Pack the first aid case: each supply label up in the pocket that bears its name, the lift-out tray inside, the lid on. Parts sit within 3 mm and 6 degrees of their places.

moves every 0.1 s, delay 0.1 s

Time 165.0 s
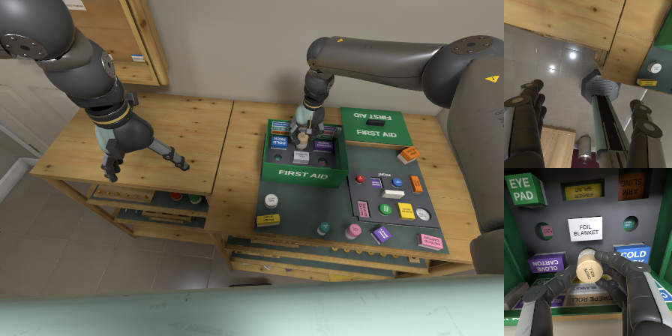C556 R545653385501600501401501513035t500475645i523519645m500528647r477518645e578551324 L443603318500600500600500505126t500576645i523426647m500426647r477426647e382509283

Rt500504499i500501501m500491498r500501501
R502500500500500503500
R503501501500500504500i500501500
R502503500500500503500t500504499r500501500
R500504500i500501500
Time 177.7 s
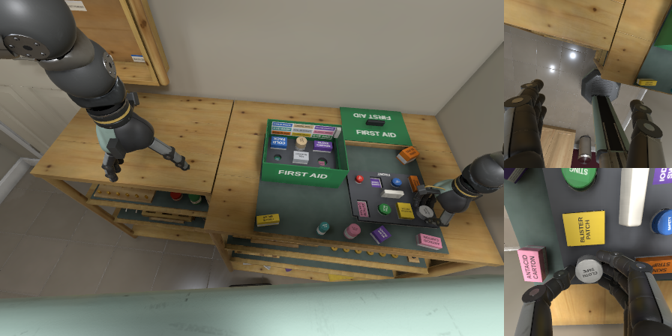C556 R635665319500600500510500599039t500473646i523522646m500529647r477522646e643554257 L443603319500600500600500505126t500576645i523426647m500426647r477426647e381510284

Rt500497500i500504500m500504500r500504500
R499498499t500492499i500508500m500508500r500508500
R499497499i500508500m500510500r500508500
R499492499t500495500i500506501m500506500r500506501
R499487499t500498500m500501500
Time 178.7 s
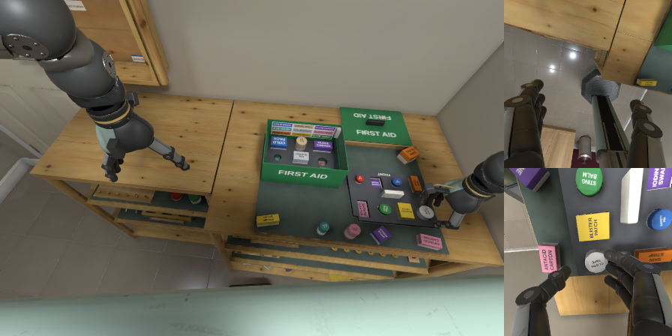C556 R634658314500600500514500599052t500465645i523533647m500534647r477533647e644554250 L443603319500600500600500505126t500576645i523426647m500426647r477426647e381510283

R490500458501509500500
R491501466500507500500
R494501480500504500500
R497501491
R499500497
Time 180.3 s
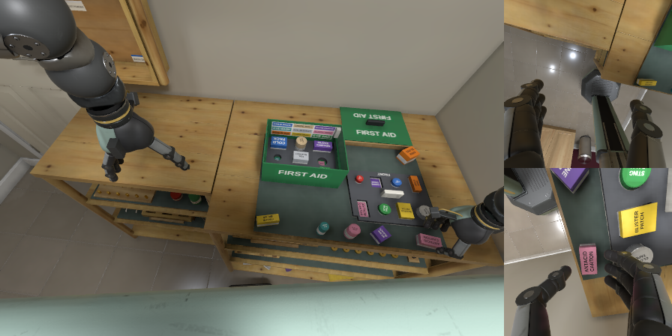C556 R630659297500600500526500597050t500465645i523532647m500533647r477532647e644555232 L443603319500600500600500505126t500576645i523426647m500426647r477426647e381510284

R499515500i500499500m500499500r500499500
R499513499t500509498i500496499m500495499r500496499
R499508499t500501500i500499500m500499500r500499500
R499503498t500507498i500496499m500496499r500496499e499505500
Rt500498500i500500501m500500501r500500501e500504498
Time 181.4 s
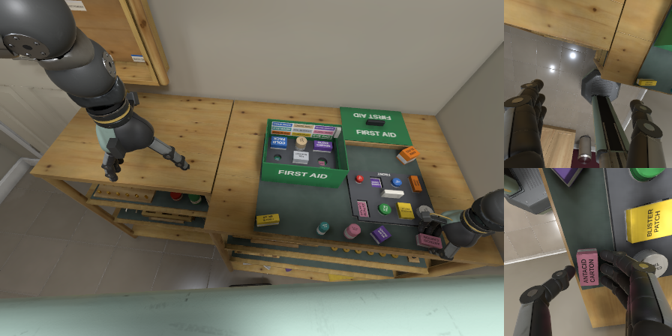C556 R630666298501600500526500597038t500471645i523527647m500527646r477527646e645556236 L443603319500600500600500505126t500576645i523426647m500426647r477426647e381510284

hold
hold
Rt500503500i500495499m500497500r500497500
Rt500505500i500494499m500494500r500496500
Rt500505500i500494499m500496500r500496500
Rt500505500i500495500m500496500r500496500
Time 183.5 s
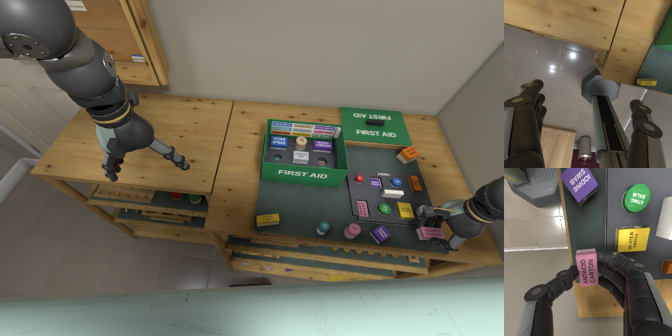C556 R625657301501600501504499600025t500478644i523520646m500521646r477521646e645555236 L443603319500600500600500505126t500576645i523426647m500426647r477426647e381510284

R471499517500466500500
R469499518500465500500
R470498517500465500500
R471498517500465501500
R471499517500466501500
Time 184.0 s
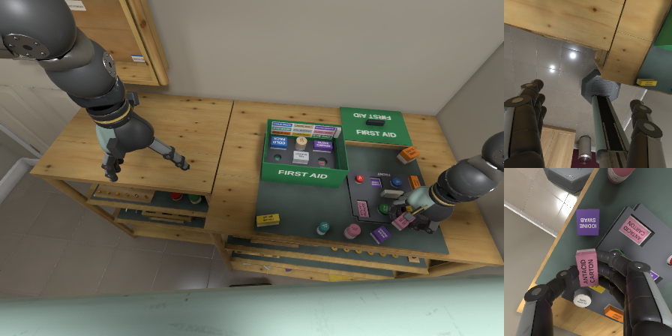C556 R609657311500600501442500581025t500478644i523520646m500521646r477521646e644554252 L443603319500600500600500505126t500576645i523426647m500426647r477426647e381510283

R470499518500465500500e492495538
R470499518500465500500e490494538
R472500517500467500500e489496534
R476502514500471501500e489498529
R481504511500478501500
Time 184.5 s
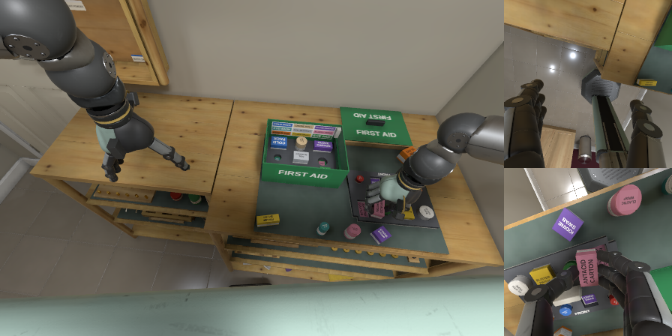C556 R593657321499600500404499529025t500478644i523520646m500521646r477521646e639552271 L443603319500600500600500505126t500576645i523426647m500426647r477426647e381510283

R488507506501486500500
R493506502501493500500
R497502500500497500500
hold
hold
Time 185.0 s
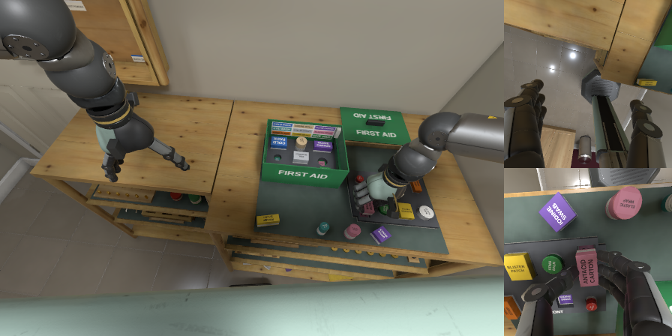C556 R589660324499600500400499510025t500478644i523520646m500521646r477521646e636553278 L443603319500600500600500505126t500576645i523426647m500426647r477426647e381510283

hold
hold
R500499499
R501499499
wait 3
R499500499500501500500
R499501498500501501500
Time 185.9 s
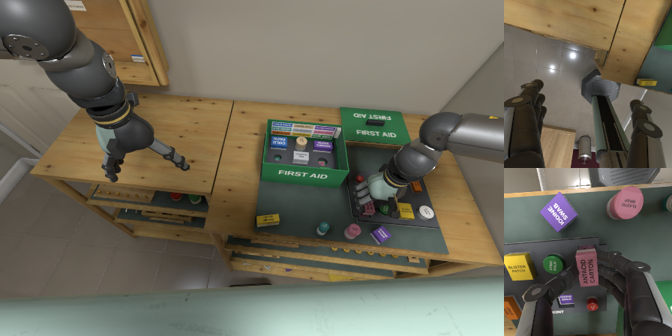C556 R589660324499600500401499510025t500478644i523520646m500521646r477521646e636553278 L443603319500600500600500505126t500576645i523426647m500426647r477426647e381510283

R500502498500501502500
R500504498
R499505499t500517494i500489496
R499504499
R499504499
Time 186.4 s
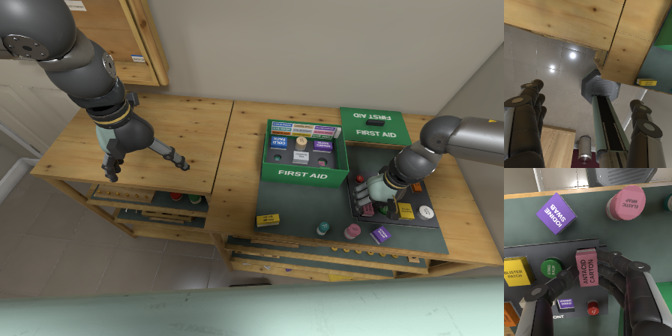C556 R589662324497600500401497512025t500478644i523520646m500521646r477521646e636554278 L443603319500600500600500505126t500576645i523426647m500426647r477426647e381510283

R499505499
R500505499
R500504499
R500503499
hold
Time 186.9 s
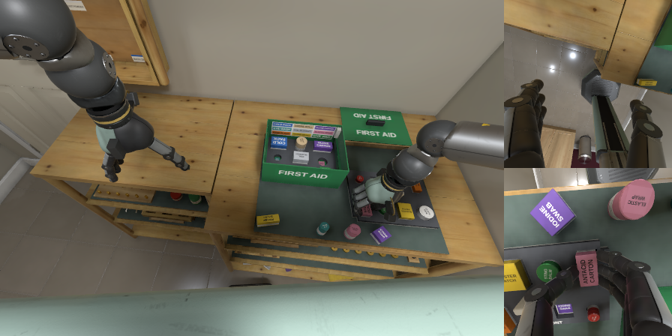C556 R589665323497600500401497512025t500478644i523520646m500521646r477521646e636555279 L443603319500600500600500505126t500576645i523426647m500426647r477426647e381510283

R499499499
hold
hold
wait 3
R500500499t500510497i500494499m500494499r500494499
Rt500502500i500499500m500499500r500499500
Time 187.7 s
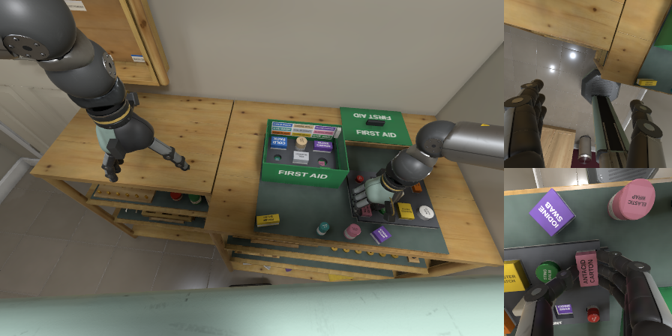C556 R589665324497600500401497512025t500478644i523520646m500521646r477521646e636555279 L443603319500600500600500505126t500576645i523426647m500426647r477426647e381510283

Rt500499500i500501500m500501500r500501500
R500499499
R500499499t500499500m500501500r500501500
Rt500499500i500501500
R500498499t500496500i500504500m500503500r500503500
R499497499
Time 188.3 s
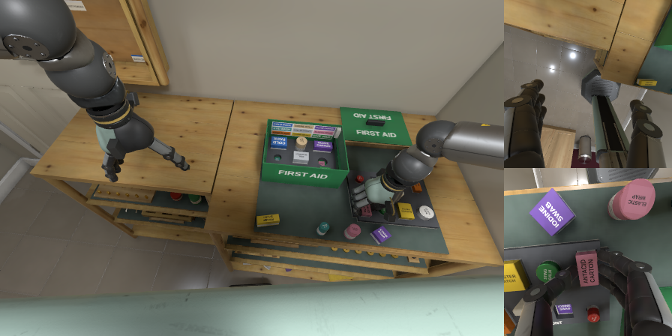C556 R589665324497600500401497512029t500476645i523522647m500523646r477523646e636555279 L443603319500600500600500505126t500576645i523426647m500426647r477426647e381510283

R499493499
R499488499t500498500i500502500m500502500
R499480499r500501500
R497474498500499499500t500499500
R490476495499494499500i500501500m500501500r500501500
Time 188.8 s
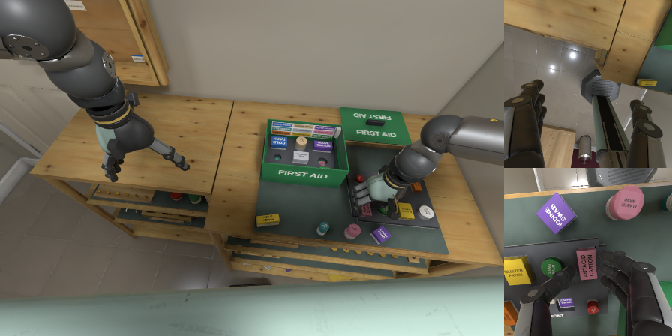C556 R589660323497600500401497512036t500472645i523526647m500526647r477526646e637553277 L443603319500600500600500505126t500576645i523426647m500426647r477426647e381510283

R481481490498489500500
R468489485497482499500
R458495481495475499500e480495535
R450499477494471498500e471495547
R448499476495470497500e463498551
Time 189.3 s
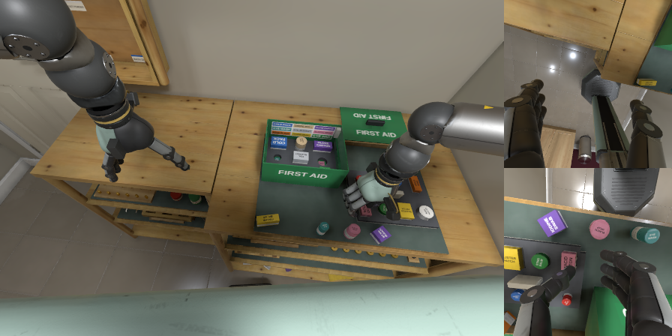C556 R578652319499600497401498490037t500472645i523527647m500527647r477527646e632550285 L443603319500600500600500505126t500576645i523426647m500426647r477426647e381510284

R453500477496472497500e460497548
R461500480496477498500e457492542
R474500486497485498500e466492530
R485500491499491499500e478496517
R493500496499495500500e492501507
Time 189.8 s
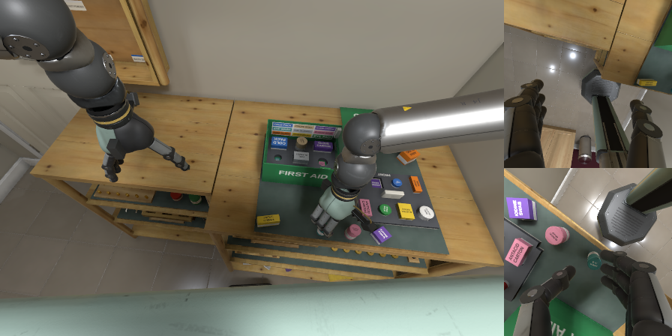C556 R554652306508599490419501442037t500472645i523527647m500527647r477527646e612547308 L443603319500600500600500505126t500576645i523426647m500426647r477426647e382510283

Re498501502
hold
hold
hold
hold
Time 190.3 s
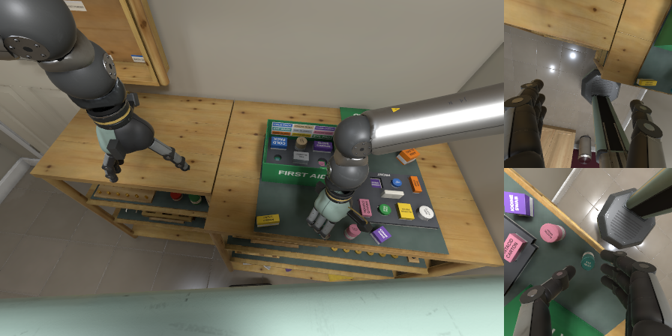C556 R552652305509599489421500438037t500472645i523527647m500527647r477527646e609547310 L443603319500600500600500505126t500576645i523426647m500426647r477426647e381510283

R500503498i500499500
R500507498t500505499i500497499m500497499r500497499
R501513499t500501500i500498500m500499500r500499500
R501517499t500504500i500498500m500498500r500498500
R500515499t500510497i500494499m500495499r500495499
R500509499t500501500i500499500m500499500r500499500
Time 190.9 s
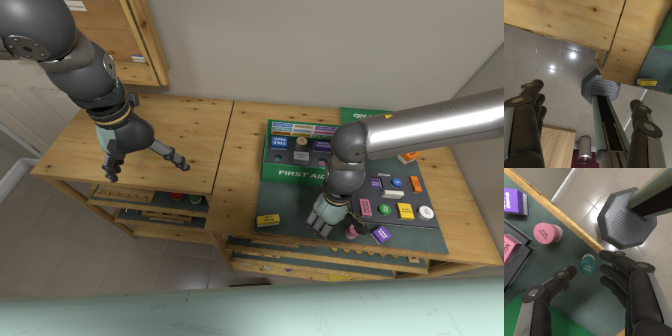C556 R552658305509599489421500438034t500474644i523525646m500525646r477525646e609551310 L443603319500600500600500505126t500576645i523426647m500426647r477426647e382510283

R500504499t500497501i500501500
R500501498m500502501r500502501
hold
R500499499500501500500
hold
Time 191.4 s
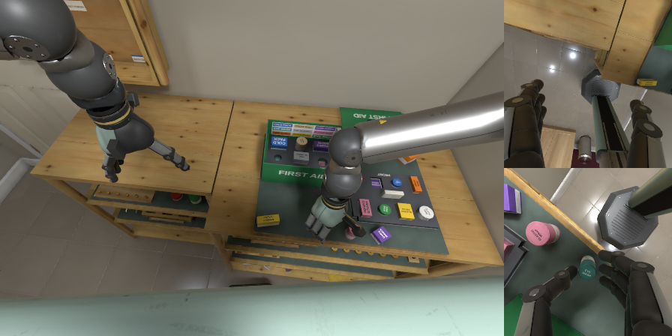C556 R552661305509599489421500438032t500474645i523524646m500524647r477524647e608553311 L443603319500600500600500505126t500576645i523426647m500426647r477426647e382510283

hold
Rt500502500i500499500m500498500r500498500
Rt500505500i500496500m500495500r500495500
Rm500495500r500495500
Rt500505500i500496500m500495500r500495500
Rt500505500i500496500m500495500r500495500
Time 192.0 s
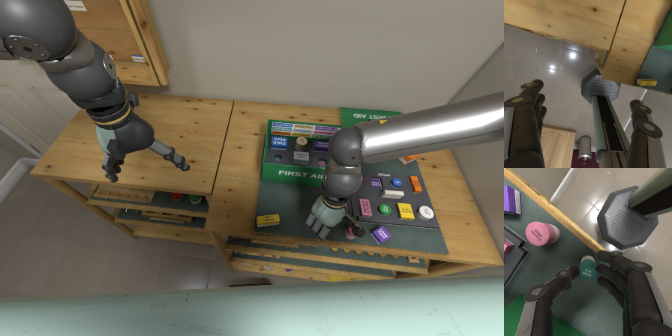C556 R552661305509599489421500439026t500477645i523522646m500521647r477521647e608553311 L443603319500600500600500505126t500576645i523426647m500426647r477426647e382510283

Rt500500501i500496500m500499500r500496500
Rt500501500i500501501m500499500r500499500
Rt500508497i500498499m500495498r500498499
Rt500515494i500495498m500491497r500494498
Rt500519492i500492497m500488496r500492497
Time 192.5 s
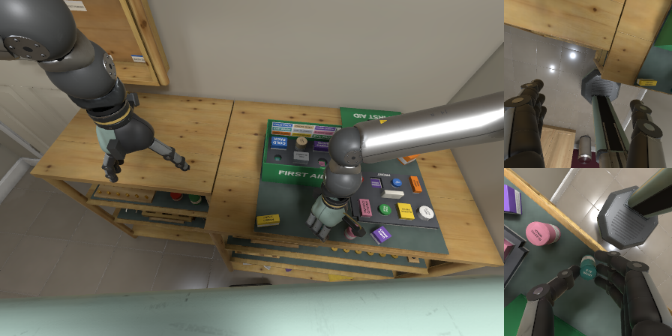C556 R552661305509599489421500439022t500480645i523518646m500520647r477516646e608553311 L443603319500600500600500505126t500576645i523426647m500426647r477426647e382510283

R500498499t500516493
R500493499t500514494i500495498m500483494r500495498
R500486499t500512495i500497499m500480493
R499474501500499500500t500511496i500498500
R498462505500498500500r500499500e501471498
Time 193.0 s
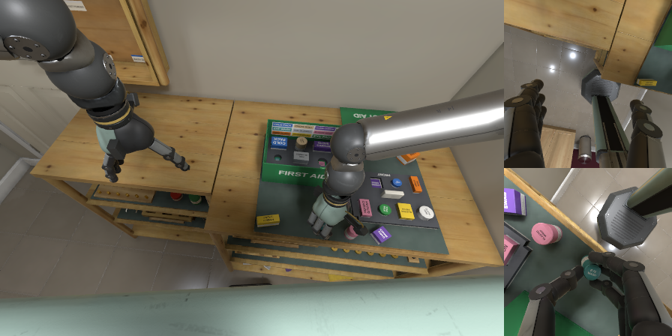C556 R552656305509599489421500439020t500486643i523510643m500523648r477508643e609551310 L443603319500600500600500505126t500576645i523426647m500426647r477426647e381510283

R493454515500495500500e490456502
R487451526500491500500t500510497m500481494r500500501e481448504
R481457541500486499500t500508498i500501501m500484496r500501501e471454508
R477468552500482499500t500507498i500502501m500485496r500502501e464470512
R475480558499481500500t500505498i500503501m500486496r500503501e461483515
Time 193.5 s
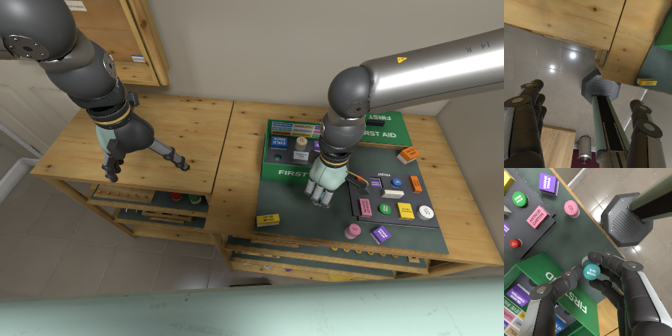C556 R545633321511599491433501426020t500485644i523510644m500523648r477508644e602529312 L443603319500600500600500505126t500576645i523426647m500426647r477426647e382510284

R475491559500481500500t500503499i500504501m500488496r500504501e458492517
R474497559500480500500t500501499i500504501r500504501e455497517
R475501558500480500500t500501500m500489497e452502516
R475508557501480500500t500504499m500487497e450509515
R476517554501481500500t500509497i500499500m500487496r500499500e451519514
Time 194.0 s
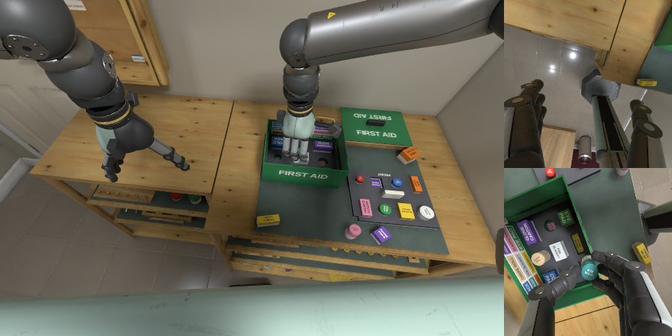C556 R531629354514599494465499406021t500482645i523514645m500521647r477512645e579524320 L443603318500600500600500505126t500576645i523426647m500426647r477426647e382510283

R481529544501485500500t500512496i500497500m500487496r500497500e456530513
R487538532501489500500t500511496e465532509
R493540518501493501500t500510497i500499500m500489497r500499500
R498536507t500507498i500501500m500489497r500501500
R501526501502499500500t500504498i500503500m500490497r500502500
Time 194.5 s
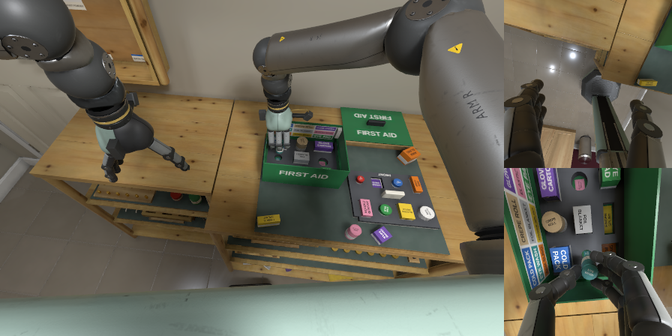C557 R523647373514599497487499401021t500483645i523512645m500521648r477510645e557538325 L443603318500600500600500505126t500576645i523426647m500426647r477426647e382510283

R502515498t500502499i500503501m500491497r500503501
R502507498i500503501m500492498r500503501e501510501
Rt500504499m500490497
Rt500507498i500499500m500490497r500499500
Rt500508497i500498499m500489496
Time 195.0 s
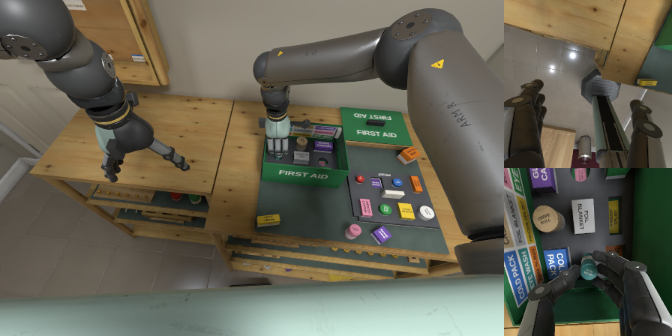C556 R522653373514599499487501401021t500481645i523515646m500520648r477513646e556544326 L443603318500600500600500505126t500576645i523426647m500426647r477426647e382510283

hold
Rt500507498m500491497
hold
R502499498m500489497
hold
Rt500506498m500490497
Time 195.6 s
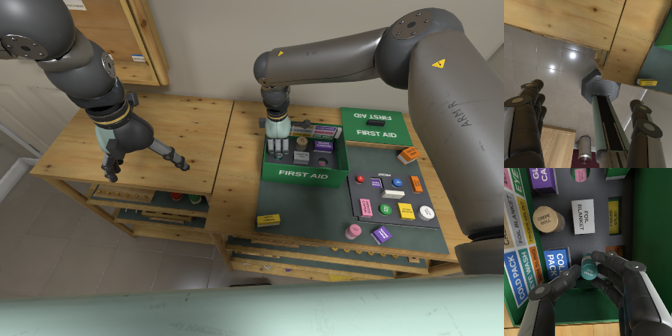C556 R523653373514599499487501401021t500482645i523513645m500520647r477512646e557544326 L443603318500600500600500505126t500576645i523426647m500426647r477426647e382510283

Ri500501500m500491497
Rt500505498r500501500
R501500500498500500500
R501501501496499501500m500490497
R501502501496499501500t500507498i500499500m500489497r500499500
R501504500t500508497m500488496r500498499
R501505499t500509497i500498500
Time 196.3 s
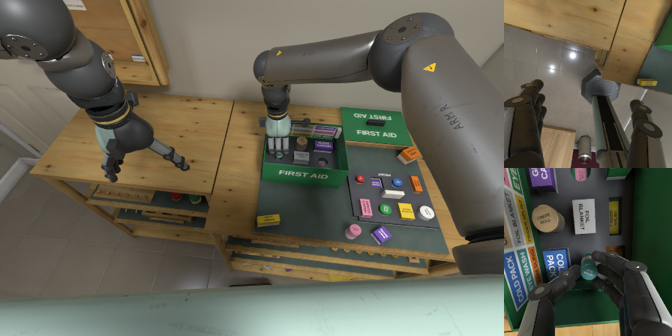C556 R523653374514599494488496401021t500481645i523514645m500520647r477512646e554546326 L443603318500600500600500505126t500576645i523426647m500426647r477426647e382510283

R501504498i500499500
R501504498
R501505498t500507498m500490497
R501505499
R501505499i500501500r500501500
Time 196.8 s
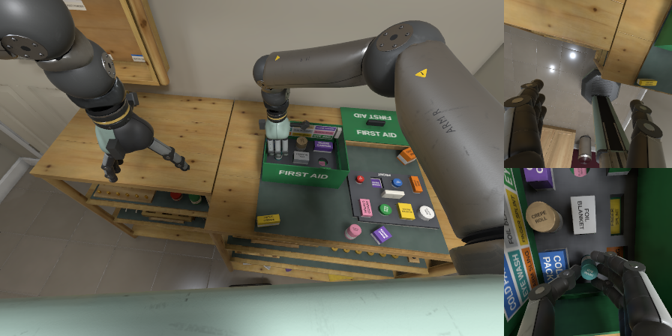C556 R523657374514599494488496401021t500482645i523513645m500520647r477511645e553548326 L443603318500600500600500505126t500576645i523426647m500426647r477426647e382510283

R501505499t500506498
R501503499
Rm500489496
Rt500507498
R501499498m500488496
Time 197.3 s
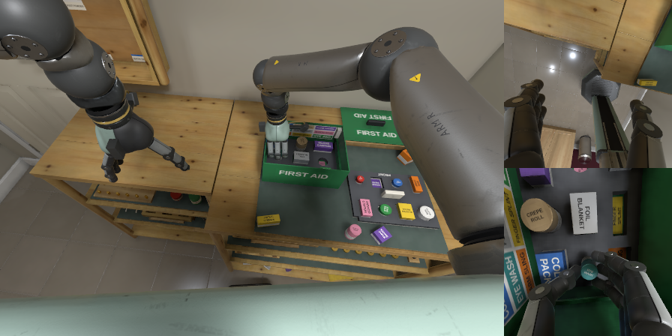C557 R523659374514599494488496401021t500482645i523514645m500520647r477511645e553549326 L443603318500600500600500505126t500576645i523426647m500426647r477426647e382510283

Rt500508497i500499500r500499500
Rt500504499m500494498
R501500499t500501500i500501500m500500501r500501500
Rt500499500m500501500
Rt500499500i500502500r500502500
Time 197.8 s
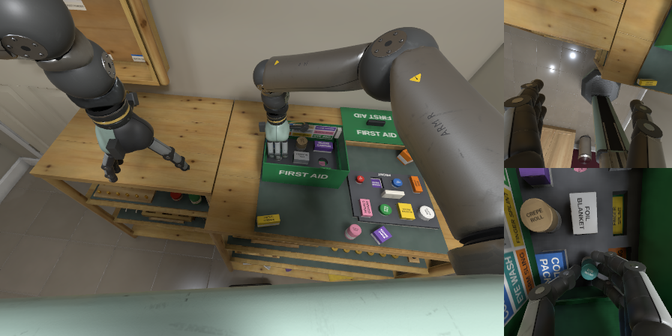C556 R523659374514599494488496401023t500481645i523513645m500522648r477511645e553550326 L443603318500600500600500505126t500576645i523426647m500426647r477426647e382510283

R501499498t500498500i500502500m500500499r500502500
R501498499i500502500m500501500r500502500
R501497499t500494499i500505500m500505499r500506500
Rt500492500i500509501m500507500r500511501
R501495498t500493500i500509501m500505499r500511501
R501490499t500496500m500501500r500508501
